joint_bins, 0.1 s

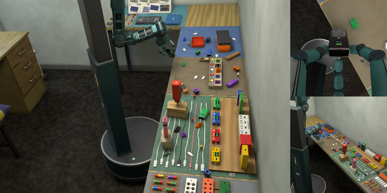R joints 23 -15 122 44 -104 77, 335 -12 125, 26 -1 -97, -5 -100 0, 35, tips 0 -30 152, 27 16 152, -13 8 147. Torso joints 811. Base. Camera -432 -1642 1148, 26 75 -61, 91 -40 -10

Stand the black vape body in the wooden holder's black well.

128 128 129 128 128 128 34 128 128 128 128 128 128 128 128 128 128 151 128 137
